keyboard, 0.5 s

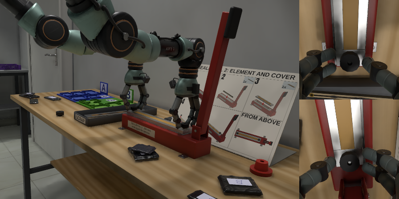R 124 234 819, 0 100 0, 80 0 60, 36, tips 0 -27 145, 12 26 147, -12 26 146. L -52 234 1030, 0 100 0, -80 0 -60, 36, tips 0 27 146, 12 -26 146, -12 -26 147. Base. Camera 324, 1 19 98, 100 -4 0

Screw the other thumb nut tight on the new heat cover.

R> q60 L> q60 x1
